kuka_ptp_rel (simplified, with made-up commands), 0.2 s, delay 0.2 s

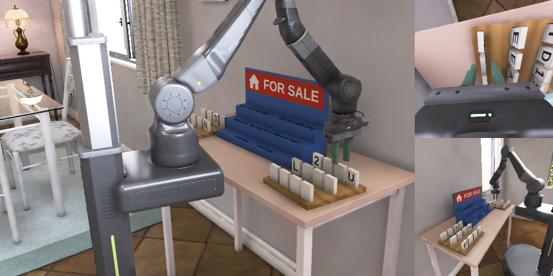R joints 5 52 87 0 41 77, 558 -108 866, -1 0 -100, -99 -15 1, 34. Torso joints 512. Base. Camera -203 -1191 1391, 28 90 -33, 95 -31 -5

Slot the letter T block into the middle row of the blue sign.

PTP_REL {A1 0.06, A2 0.66, A3 0.02, A4 0.00, A5 -0.69, A6 -0.05}
GRIP(0.0)
